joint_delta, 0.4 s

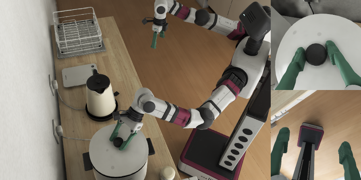R joints 108 2 15 -156 116 -154, 527 38 254, 0 0 -100, 0 -100 0, 100. L joints 26 97 60 -126 86 42, 381 702 250, 19 64 -74, 96 -29 0, 41. Torso joints 691. Camera 77 1122 1126, 32 -59 -74, -87 -49 1

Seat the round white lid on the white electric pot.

R490501522500511504500 L465507512522482520491
